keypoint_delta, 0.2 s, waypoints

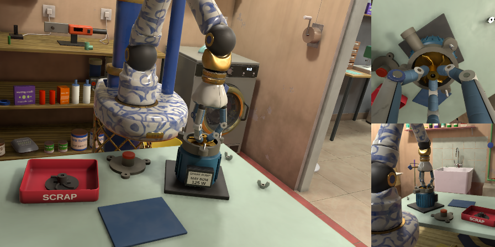R 97 348 843, -1 100 -1, 52 0 -86, 17, tips 0 -17 145, 14 8 146, -14 8 146. Base. Camera 486, 5 35 93, 99 -14 0

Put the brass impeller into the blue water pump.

R500500500498499504503499496t500497500i502501499m498501499 B500500500
